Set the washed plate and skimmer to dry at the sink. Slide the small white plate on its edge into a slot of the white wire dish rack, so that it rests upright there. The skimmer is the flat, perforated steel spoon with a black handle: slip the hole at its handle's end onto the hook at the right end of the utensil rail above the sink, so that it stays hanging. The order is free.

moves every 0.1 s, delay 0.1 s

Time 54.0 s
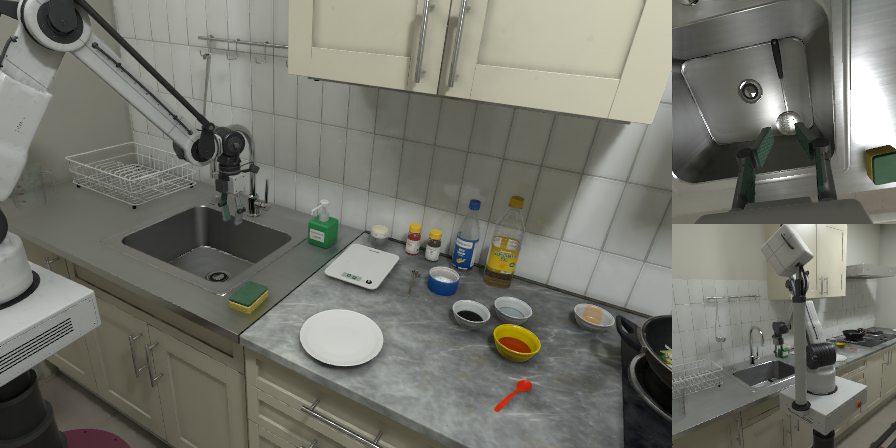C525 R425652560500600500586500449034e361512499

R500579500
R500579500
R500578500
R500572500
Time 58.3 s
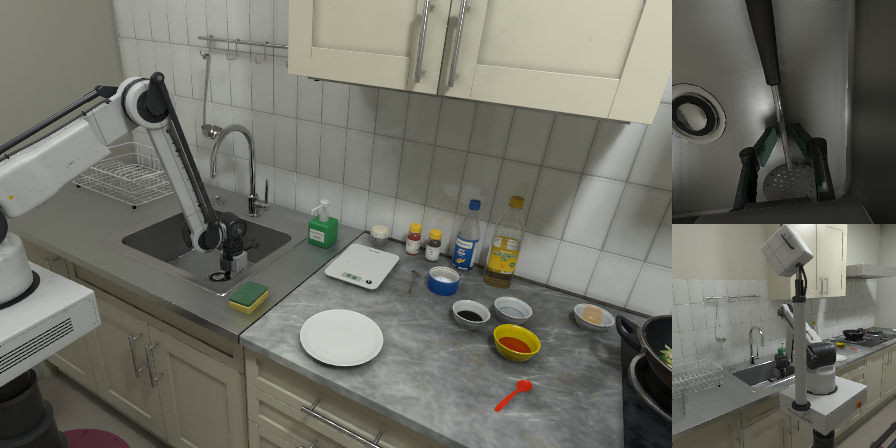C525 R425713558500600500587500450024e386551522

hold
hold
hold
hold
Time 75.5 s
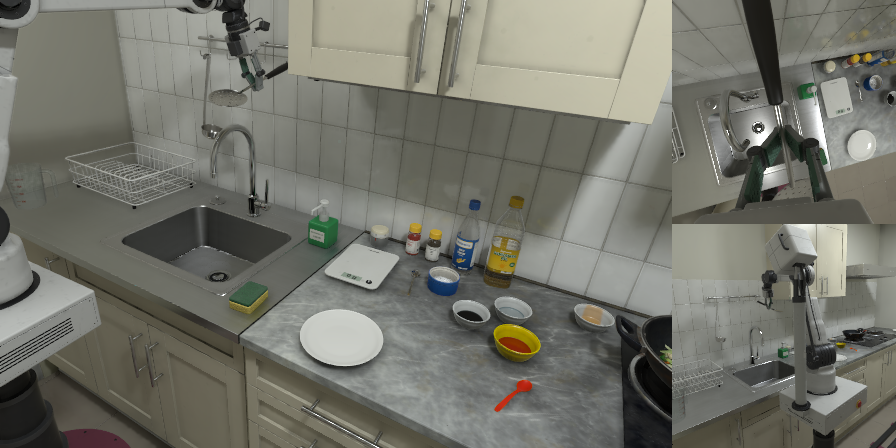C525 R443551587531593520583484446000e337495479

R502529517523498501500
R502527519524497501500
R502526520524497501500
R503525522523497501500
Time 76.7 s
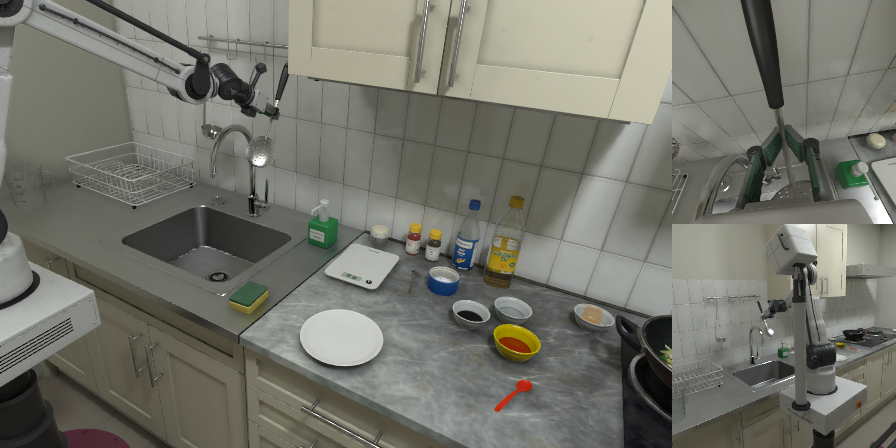C525 R454574607545544578586500450000e343497481

R504508527519496499500
R504506526517496499500
R504505524516497498500
R503503522514498498500
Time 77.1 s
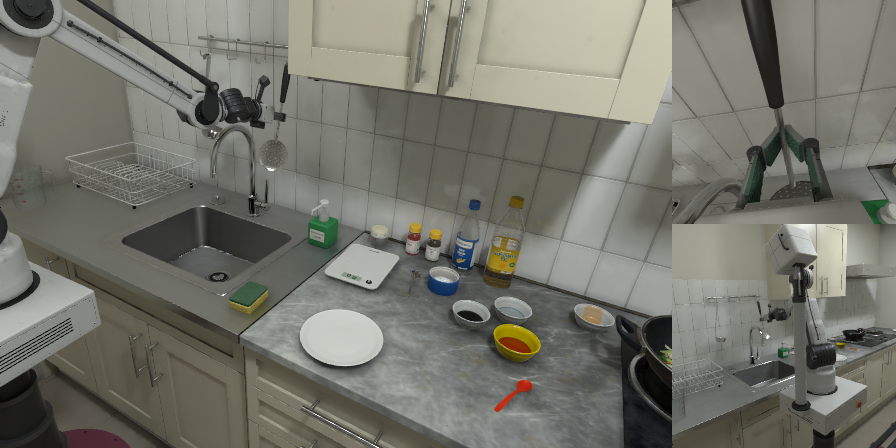C525 R459576616544522587589501454000e351503489

R502502515510499499500
hold
hold
hold
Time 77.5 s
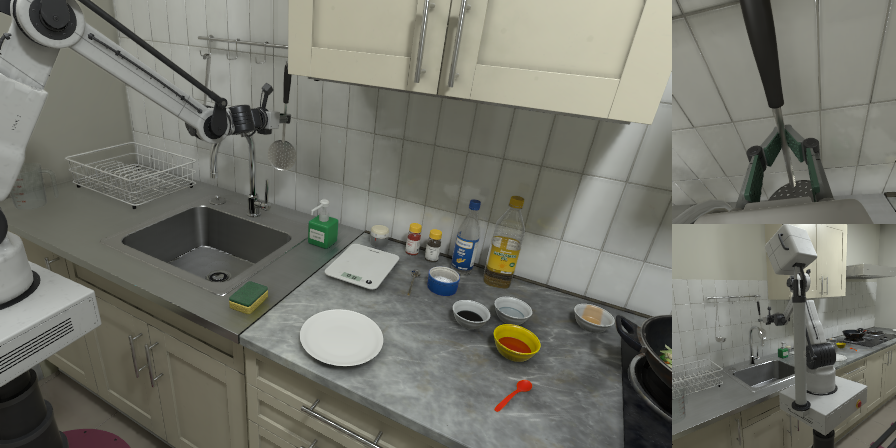C525 R461577619544513589589501455000e355505492

hold
R500500505503500500500
R501500509506500499500
R502501511507500499500
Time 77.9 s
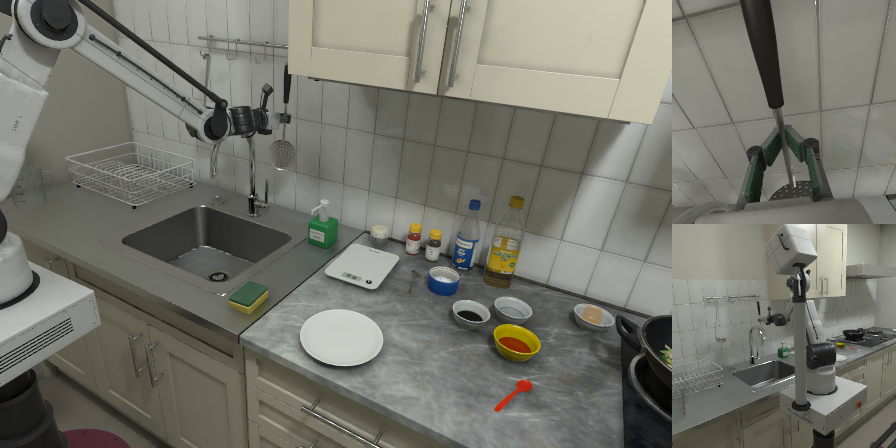C525 R461577620545510589589501455000e356506493

R502501510506500499540
R501500506504500499540
R500500503502500500540
R500501502501500500540
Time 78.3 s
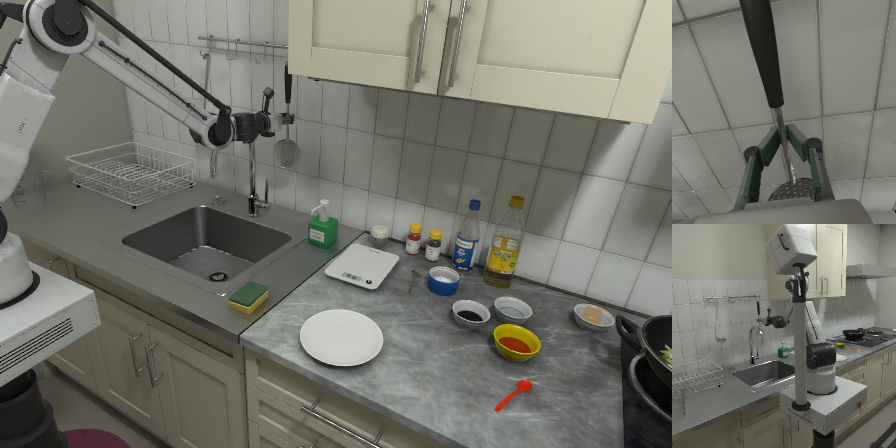C525 R463577623545505589589500455022e358509496

R500500500501500500535
hold
hold
hold
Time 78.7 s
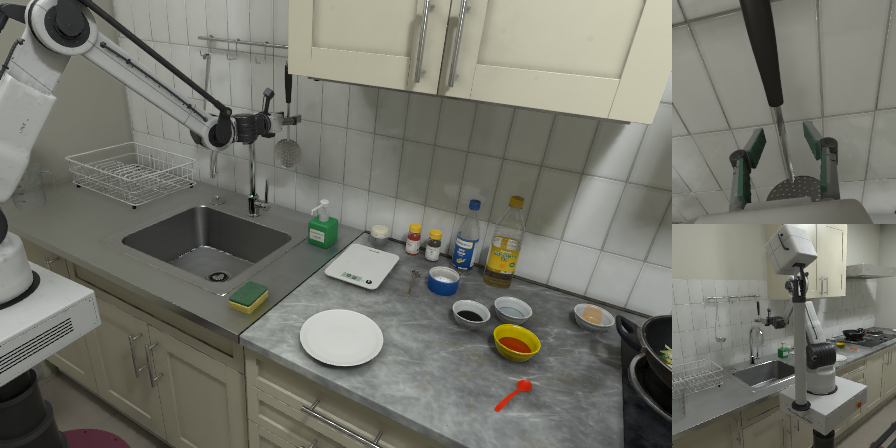C525 R463577623545504589589500455057e359509496

hold
hold
hold
hold
R498500490
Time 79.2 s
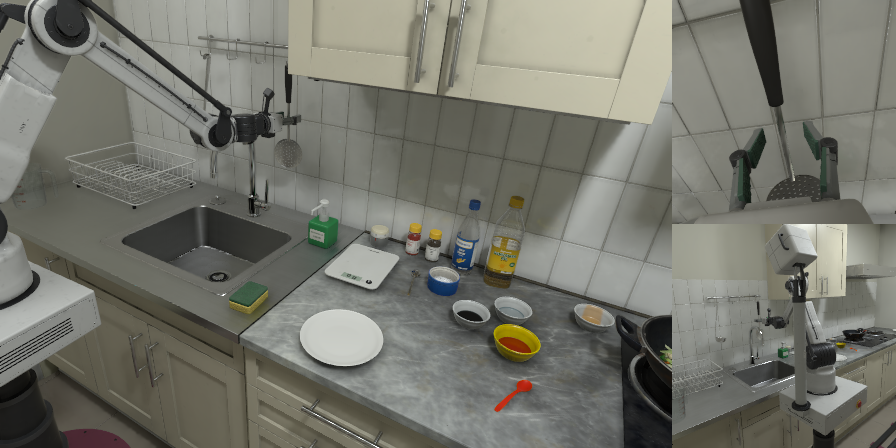C525 R463577623545504589589500455057e359509496

R497500478
R496500460499500499500
R499502447499499497500
R511507437497498492500
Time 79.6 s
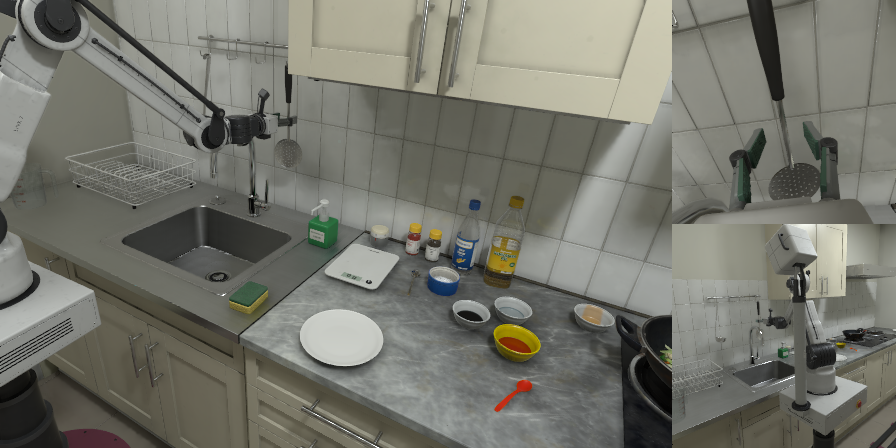C525 R457577611545505589590498455057e355505491

R525513431495496486497
R539518431492494481500
R548522433491493477495
R552523435491493476500
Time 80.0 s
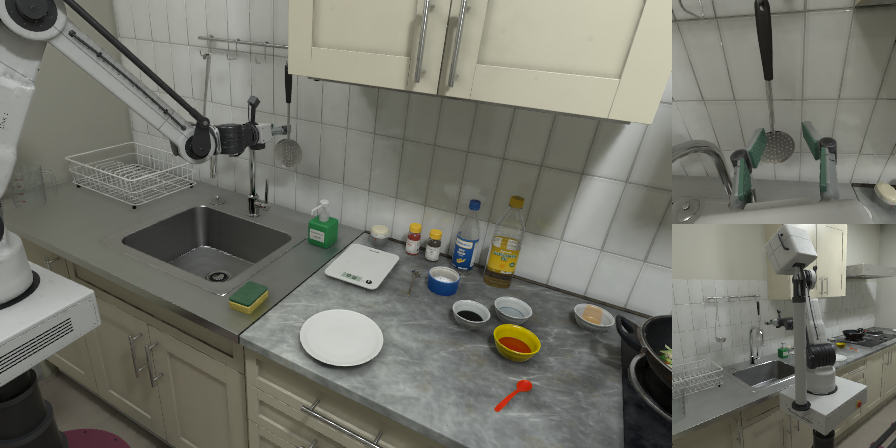C525 R459582589541510591590480461052e353501480

R554524436490493475500
R554524435490493475500
R554524435490493475497
R553525435491493475500
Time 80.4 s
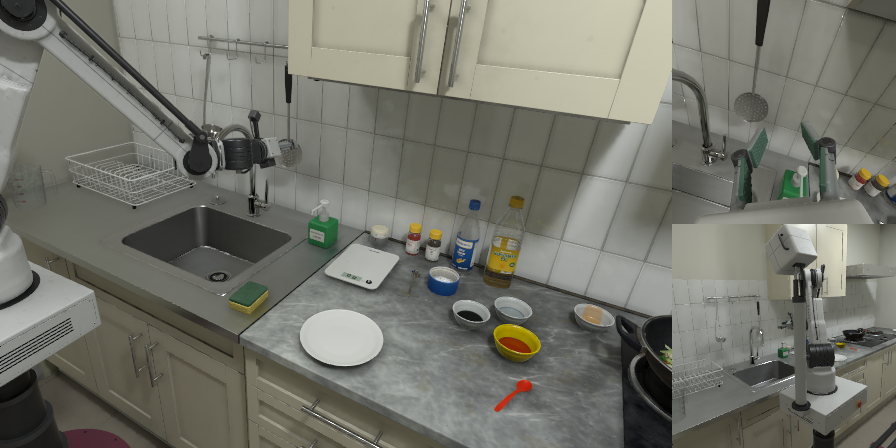C525 R467590562537520591585454475049e357501471

R553525435491493476500
R551526434491494477500
R550526433491494478496
R548527433491494479500
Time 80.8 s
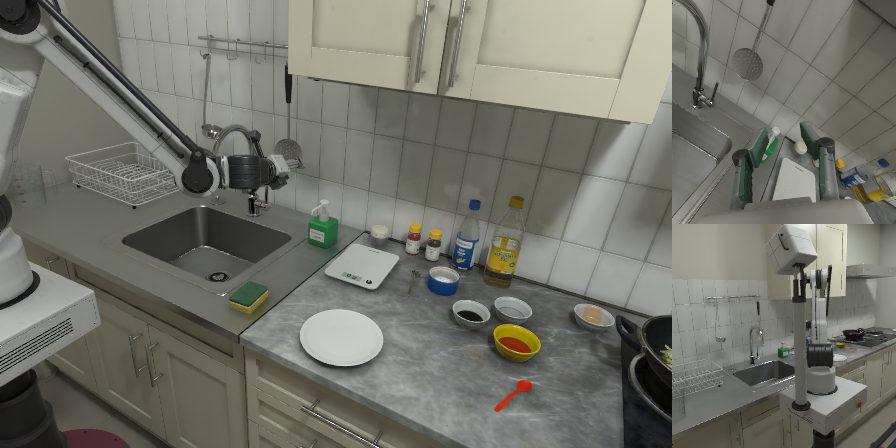C525 R475598536536529589574433492045e363502463

R547527432492495480500
R546528431492495481500
R544528430493495482496
R543529429493495483500
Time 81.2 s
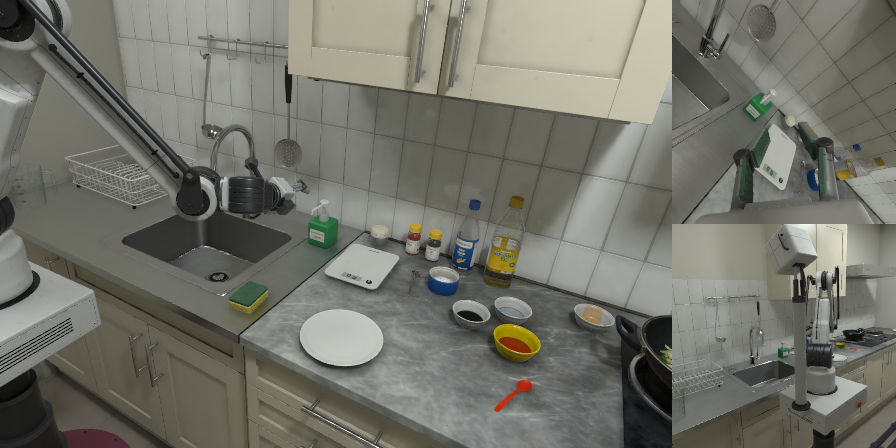C525 R481609506537537585559420510041e368504454

R541530429493496484497
R540530429494496484500
R539531429494496485500
R539530429494496485500
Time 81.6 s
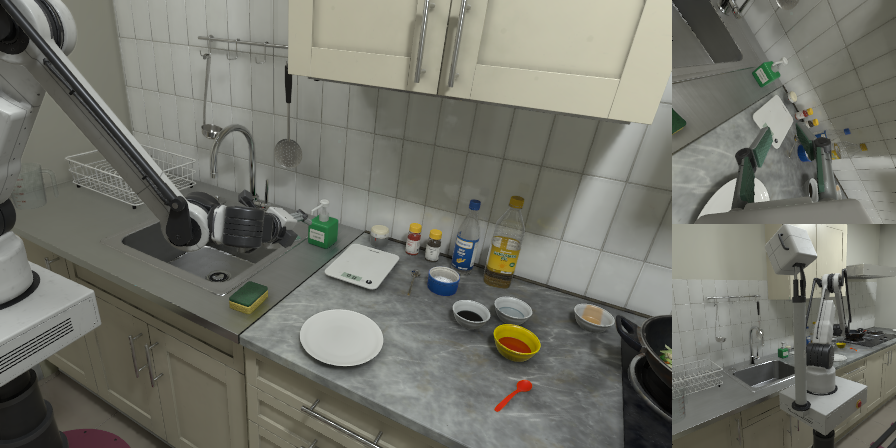C525 R485619479538543582547414523038e374509444

R539531429494496486495
R539530429494496485500
R539531429494496486500
R538532432494497486500
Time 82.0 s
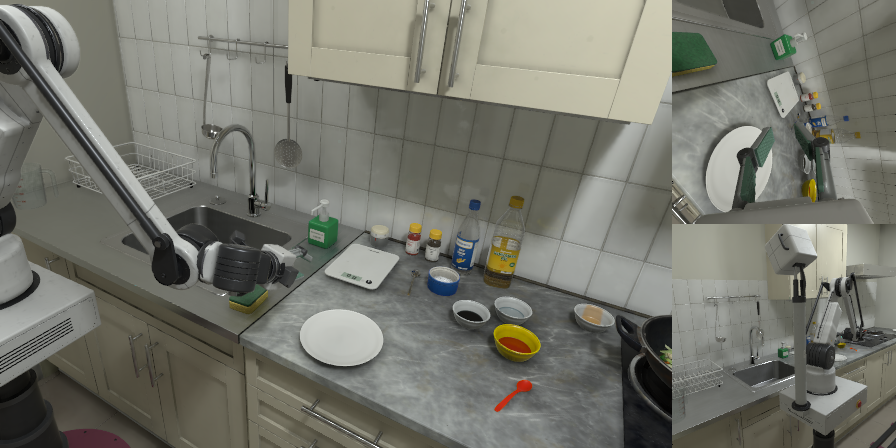C525 R487627455540546579535413533033e380515432

R537535438494497488500
R533539451495498490500
R529544464497498493497
R523549478
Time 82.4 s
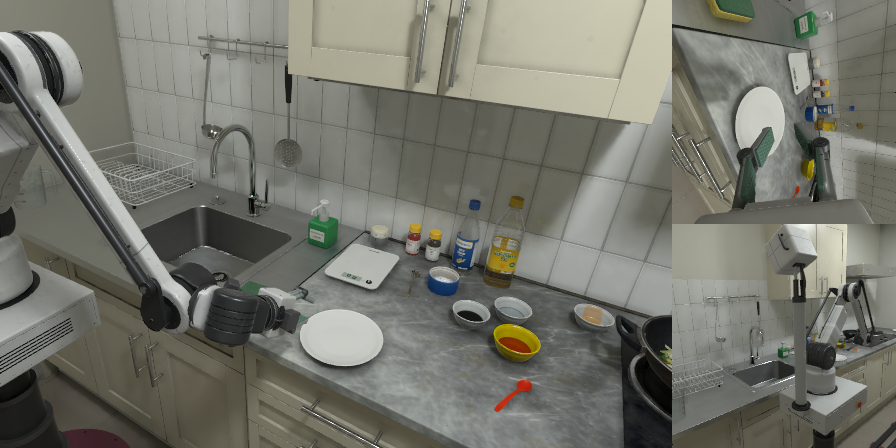C525 R491640435543550576526413542033e387525421

R519549487
R515543493
R511533496
R507520498
